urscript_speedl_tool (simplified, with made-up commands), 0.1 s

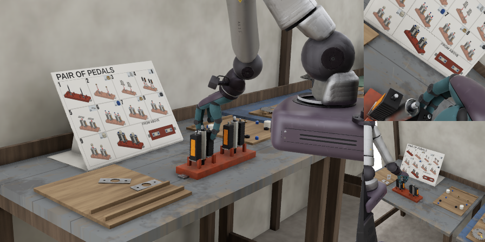R 79 358 1306, -1 100 1, -72 -1 70, 17, tips 16 30 124, 25 62 125, 6 62 125, -10 43 56, -22 42 51. Base. Camera 1261, 0 24 97, 100 -1 0

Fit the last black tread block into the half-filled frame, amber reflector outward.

speedl(in_tool([0.000, 0.000, 0.000, 0.00, 0.00, 0.00]), a=5)
rq_move(249)
set_thumb([-0.005, -0.078, 0.021])
set_index([0.000, 0.032, 0.009])
set_middle([0.007, 0.030, 0.018])
set_ring([0.000, 0.000, 0.000])
set_little([0.000, 0.000, 0.000])
set_base([0.000, 0.000, 0.00])
